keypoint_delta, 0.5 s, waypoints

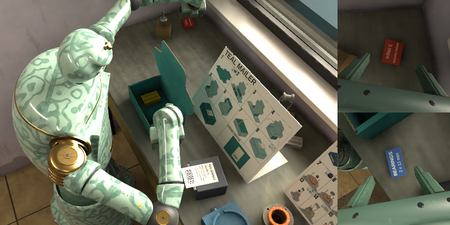R -8 1031 635, -4 98 17, 99 1 16, 82. L 111 1027 1393, -7 86 50, 99 0 13, 95. Base. Camera 1116, 0 80 60, 100 0 0

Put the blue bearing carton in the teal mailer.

R502528511508500501494500498 L497527522496499500505500502 B500500500
